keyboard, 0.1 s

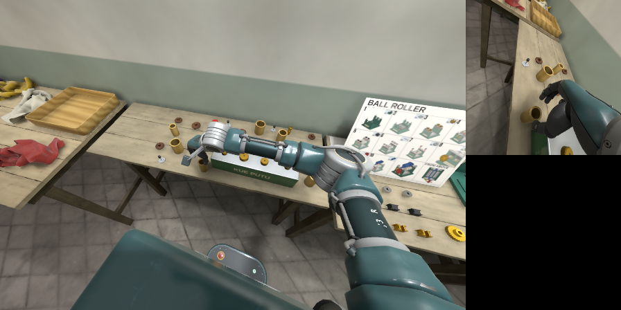R -134 529 352, -1 100 0, -74 -1 68, 47, tips 15 16 124, 24 78 125, 6 78 126, -10 40 66, -21 39 60. Base. Camera 618, 0 82 57, 100 0 0

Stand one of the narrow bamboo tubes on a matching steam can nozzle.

> d2 f6 s1
